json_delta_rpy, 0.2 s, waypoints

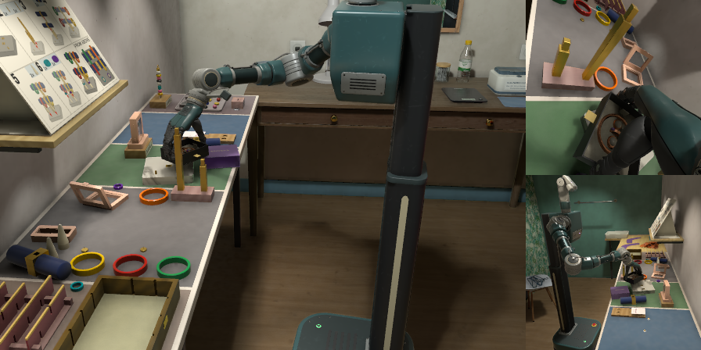R 546 -55 90, -1 0 -100, 46 89 0, 96, tips 16 -17 121, 21 110 122, 4 108 125, -12 107 122, -28 102 103. Base. Camera -13 1354 707, 20 -88 -42, -97 -22 0

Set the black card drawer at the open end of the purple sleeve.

{"arm": {"position": {"x": -50.0, "y": 0.9, "z": 3.7}, "rotation": {"roll": 0.2, "pitch": 1.1, "yaw": -15.8}, "grip": 0.99, "thumb": {"thumb_x": -2.2, "thumb_y": 7.2, "thumb_z": 0.9}, "index": {"index_x": -0.2, "index_y": -9.0, "index_z": 3.0}, "middle": {"middle_x": -0.2, "middle_y": -3.8, "middle_z": 0.5}, "ring": {"ring_x": 0.2, "ring_y": -6.0, "ring_z": 1.7}, "little": {"little_x": -0.3, "little_y": 0.3, "little_z": -0.1}}, "base": {"forward": 0.1, "left": 0.2, "turn_left": 0.0}}
